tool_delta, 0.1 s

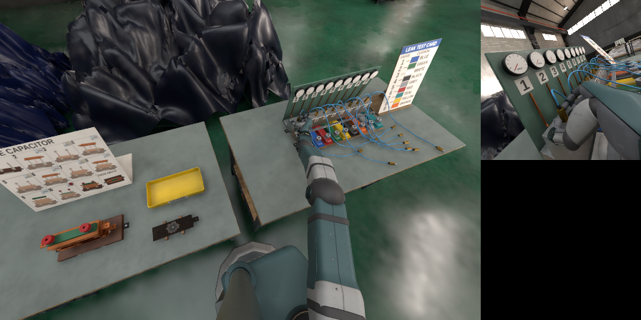R 326 682 673, -39 34 86, 87 -17 46, 10, tips 19 30 106, 17 66 108, 6 44 68. Base. Head 70 60. Camera 1565, 0 87 50, 100 0 0

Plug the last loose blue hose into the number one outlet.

R500500485499500500501t499499500i500499500m500499505 B500500500
